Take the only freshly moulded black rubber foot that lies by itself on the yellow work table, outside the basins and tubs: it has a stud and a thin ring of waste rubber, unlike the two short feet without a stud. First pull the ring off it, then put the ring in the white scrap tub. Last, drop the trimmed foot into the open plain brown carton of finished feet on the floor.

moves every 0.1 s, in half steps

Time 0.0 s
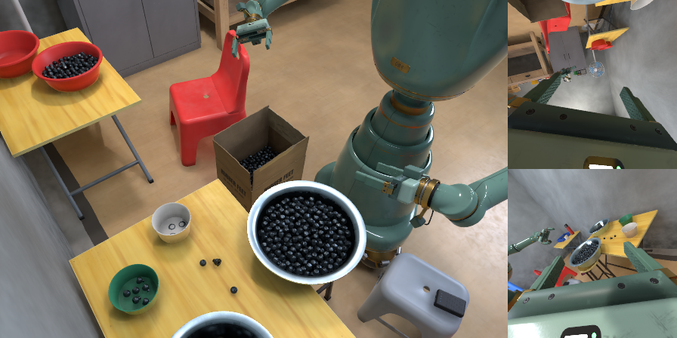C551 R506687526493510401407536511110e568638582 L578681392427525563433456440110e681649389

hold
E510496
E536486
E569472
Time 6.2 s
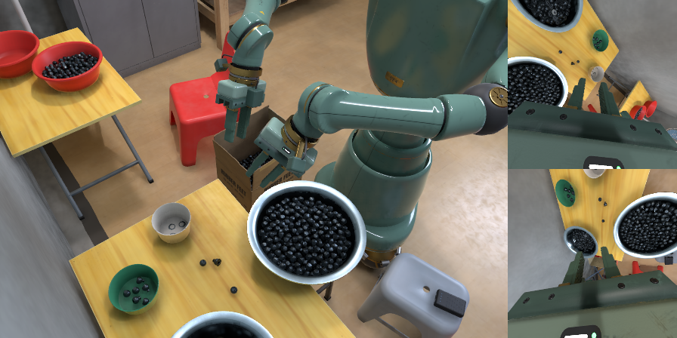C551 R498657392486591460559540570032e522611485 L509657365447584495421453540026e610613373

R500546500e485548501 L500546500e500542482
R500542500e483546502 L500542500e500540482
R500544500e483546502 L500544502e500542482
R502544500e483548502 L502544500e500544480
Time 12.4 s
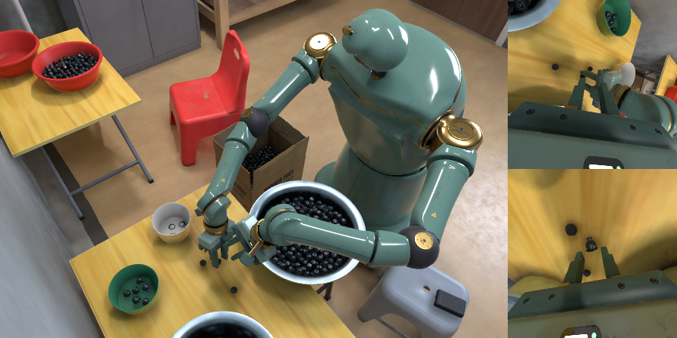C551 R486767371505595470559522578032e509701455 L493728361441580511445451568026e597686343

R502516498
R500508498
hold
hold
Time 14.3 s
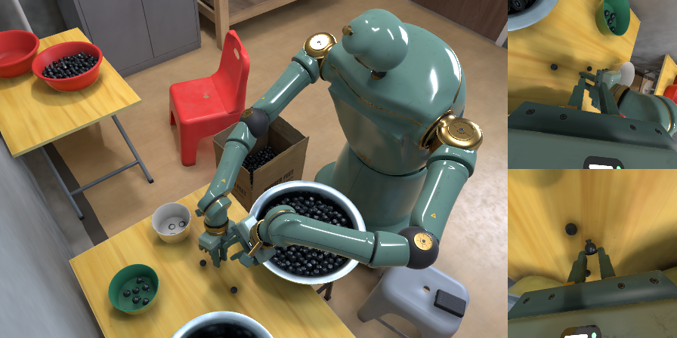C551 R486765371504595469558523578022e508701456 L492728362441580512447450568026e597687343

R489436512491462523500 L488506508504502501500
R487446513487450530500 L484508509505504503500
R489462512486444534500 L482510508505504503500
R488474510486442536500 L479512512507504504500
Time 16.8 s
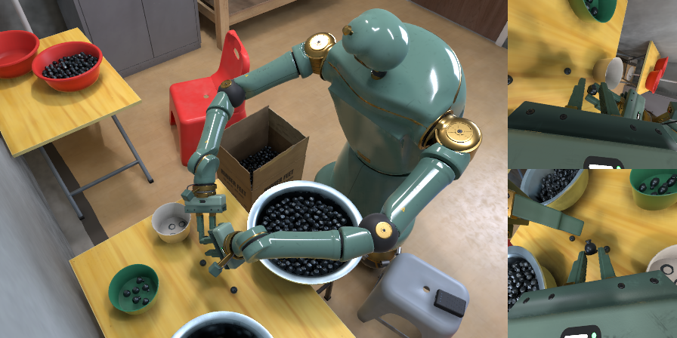C551 R477748379506569428403521512022e490702489 L475739371437570533460434563026e582697358

L488512516498500502500
L491510514
L493508511
L496504507
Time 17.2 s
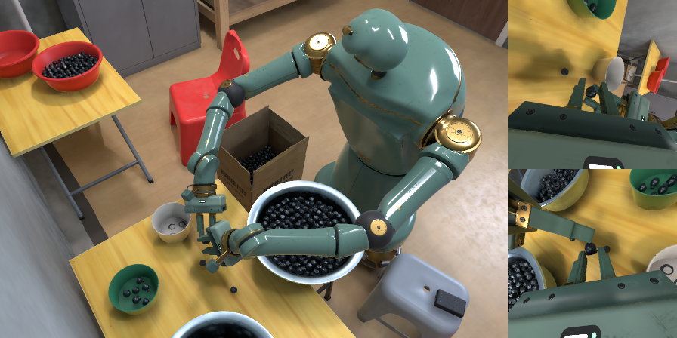C551 R477748379506569428403521512022e490702489 L473741373437570533460434564026e580698361

L497502505
L500500502
hold
hold
hold
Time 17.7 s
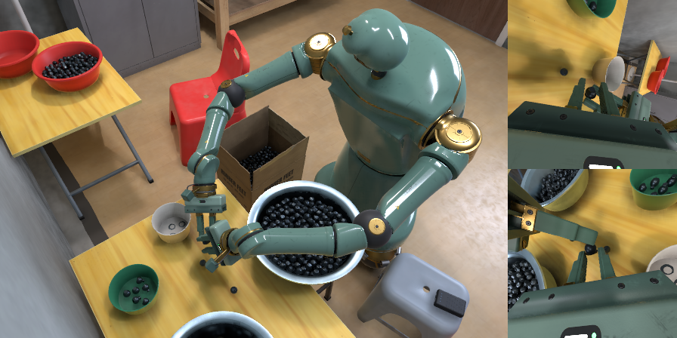C551 R477748379506569428403521512022e490702489 L472742374437570533460434564026e579698361

L502498500500500500474
hold
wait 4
R500498502
R501500504 L500498500
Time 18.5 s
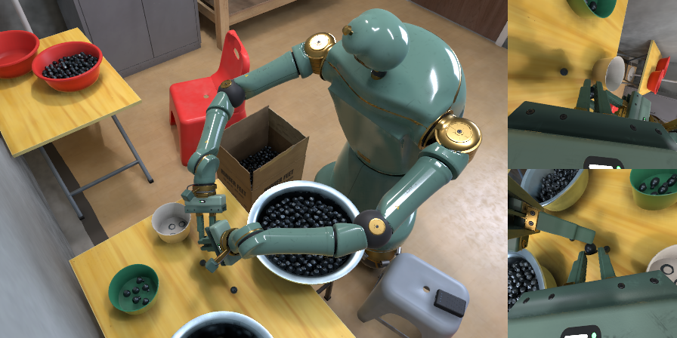C551 R477748379506569428403521512022e490702489 L472742374437570533460434564009e579698361

R503502507
R502506509 L500496498
R504508511 L500492492
R506506512 L499490494
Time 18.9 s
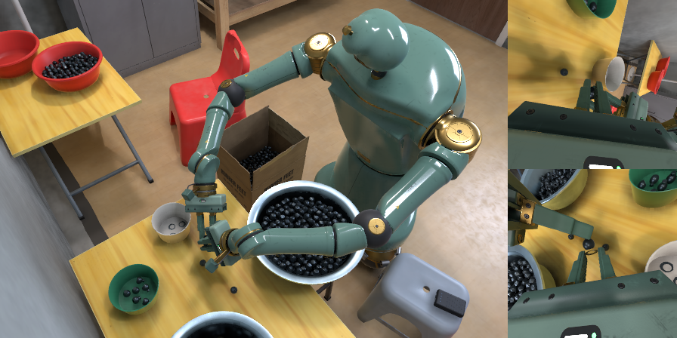C551 R477749381506569428403521512022e490702491 L472741373437570533460434564009e579697361

R506506512 L498490491
R504506509 L498490491
hold
R502500502
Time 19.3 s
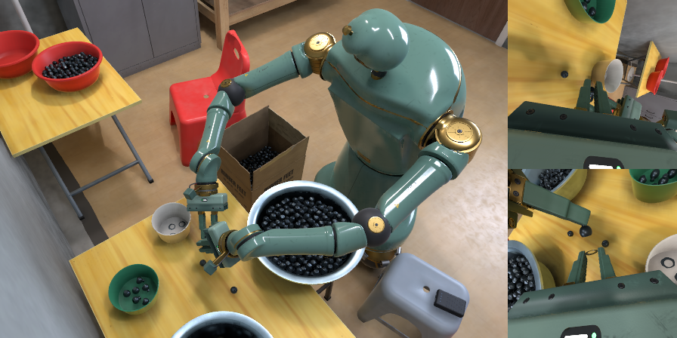C551 R478751383506569428403521512022e490703492 L472740372437570533460434564009e579696361

hold
hold
R488490510503502503500
R473480519507504504500
R452470532514508509500
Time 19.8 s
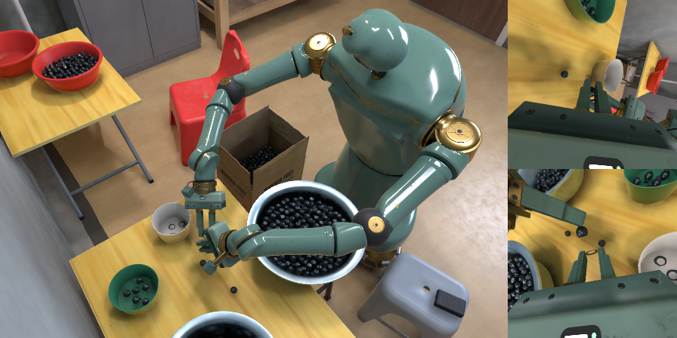C551 R475749384504571430403519514022e489701493 L472740372437570533460434564009e579696361

R435468545520510513500
R418474555523514515500
R411488558527516516500
R413510558527516516500
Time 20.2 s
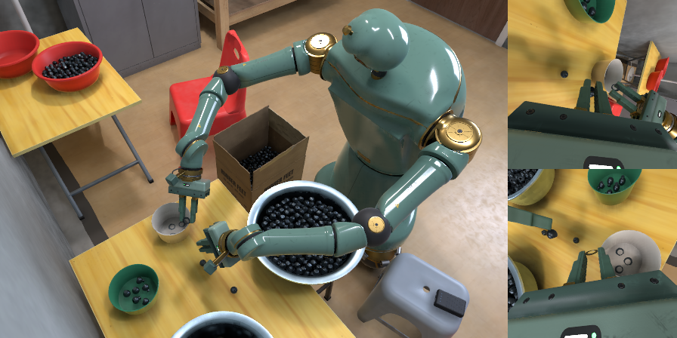C551 R459745395490581442403506525022e486692495 L472740372437570533460434564009e579696361

R423528552525514516500
R445548537516510510500
R469554520509504506500
R485546511503502503500
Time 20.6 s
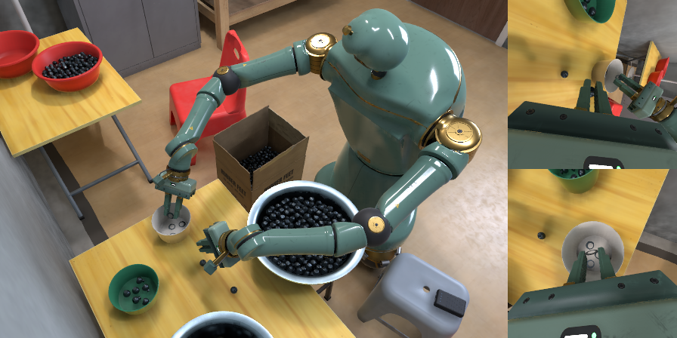C551 R446754403481586454405496531022e487693493 L472740372437570533460434564009e579696361

R492530506 L500496500
R498514502
hold
R502498500
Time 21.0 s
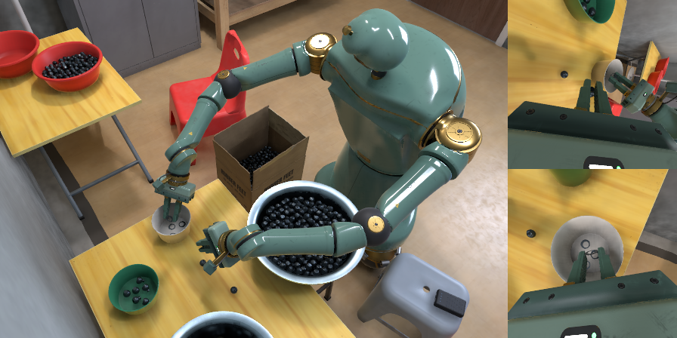C551 R445758403480587454405495532022e487695492 L472740372437570533460434564009e578696362

hold
R502498500500500500515
R502498500500500500514
hold
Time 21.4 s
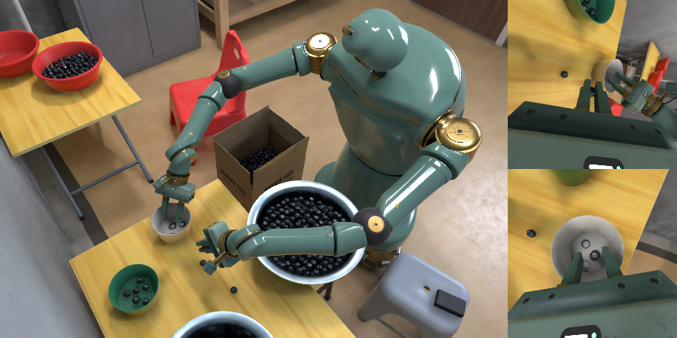C551 R445758403480587454405495532036e487695493 L472740372437570533460434564009e578696362

hold
R502496500
R504484499 L502498500
R510466494498500500500
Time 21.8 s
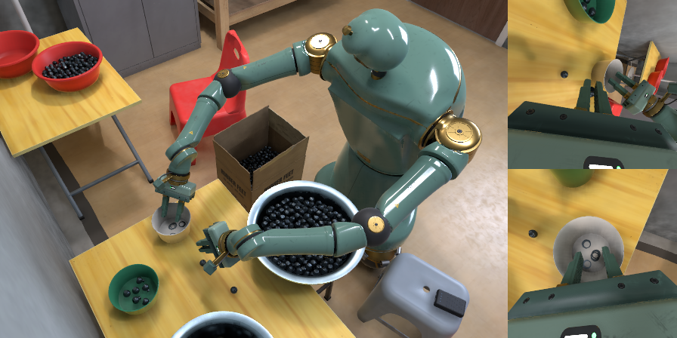C551 R446756403480587454405495532036e487694493 L472740372437570533460434564009e578696362

R524446485494498499500
R541438474491494496500
R560448462484490490500
R576466452479486485500
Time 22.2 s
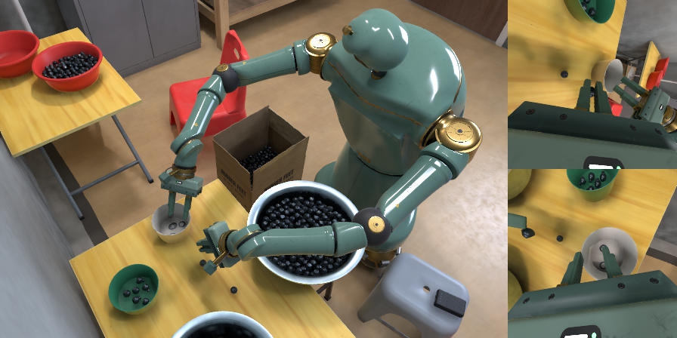C551 R456745397486583446404502527036e486691495 L472740372437570533460434564009e579696361

R586484445475484484500 L502500502
R586492445475486484500
R574500453477488485500 L502498500
R557502464480490487500
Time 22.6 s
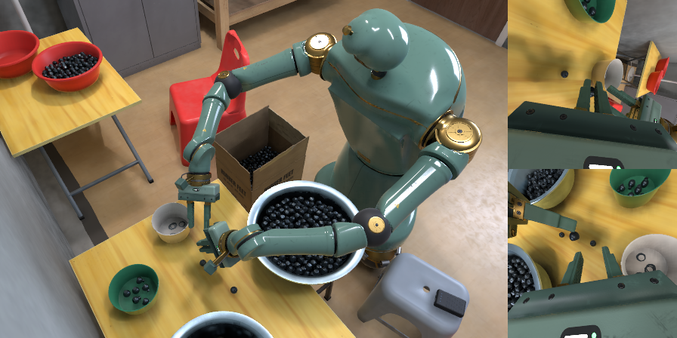C551 R472744386501573432403517517036e488697494 L472740372437570533460434564009e579696361

R541502474485492493500
R526500483491494496500
R514500491
hold
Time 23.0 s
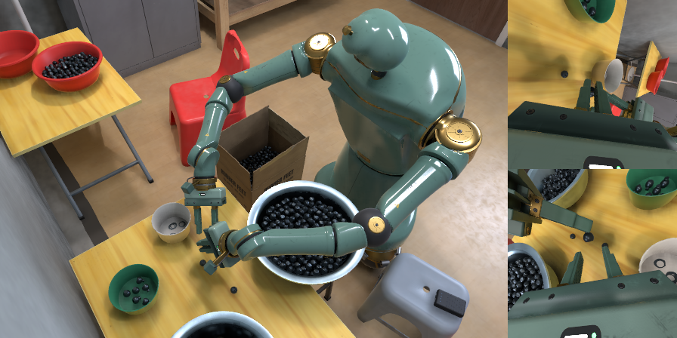C551 R477745383506569428403521512036e489700493 L472740372437570533460434564009e579696361

R502498500
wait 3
R500498492
R500498484
R501500478
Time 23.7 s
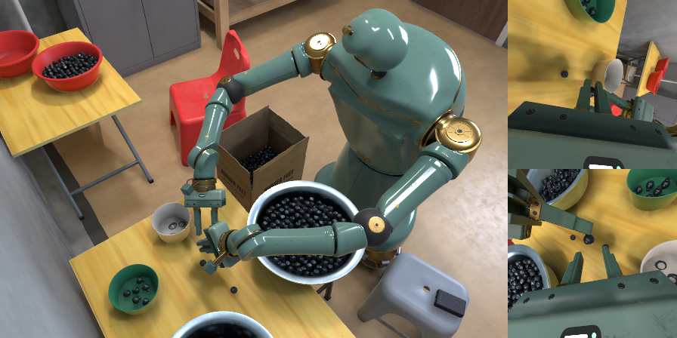C551 R477745381506569428403521512036e489701491 L472740372437570533460434564009e579696361

R501500476
R499498477
R498498481500500500500
R499498487
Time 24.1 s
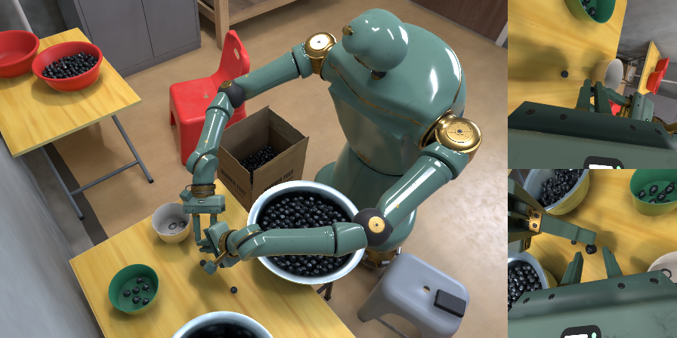C551 R477745377506570428403521512036e491700486 L472740372437570533460434564009e579696361

R501500494
hold
hold
hold
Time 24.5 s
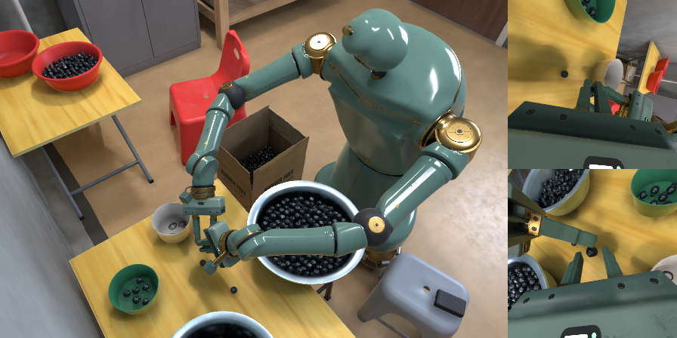C551 R477745376506570428403521512036e491701485 L472740372437570533460434564009e579696361

R500498500500500500478
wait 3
R502496500500500500493
hold
R502498500498500500504
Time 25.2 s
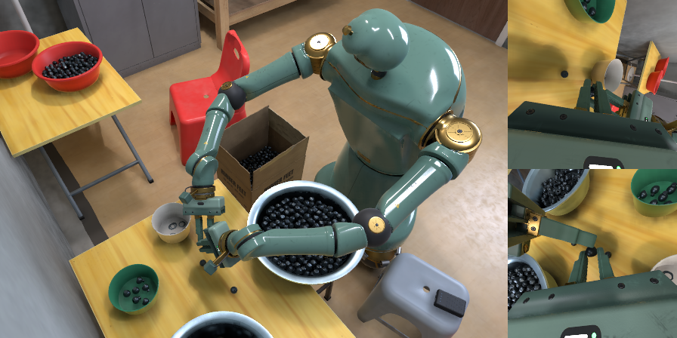C551 R476745376506570429403521512019e491700485 L472740372437570533460434564009e579696361

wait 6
R500496500
hold
hold
R502496500 L502498502500500500521
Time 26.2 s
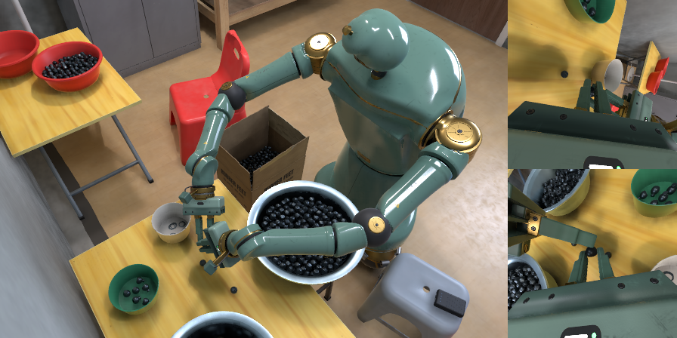C551 R476745376506569428403521512019e491701485 L472740372437570533460434564009e579696361

hold
hold
hold
R501490506502500500500 L503492495
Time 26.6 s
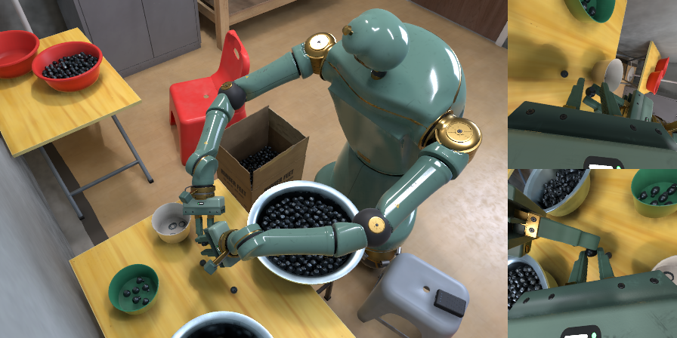C551 R477745376506569428403521512019e491701485 L472740372437570533460434564030e579696361

R500476516502498500500 L507482485
R503460540506494501500 L515466471498500500500
R508450567510492502500 L522454456494496499500
R514452593514488503500 L532458448489492495500
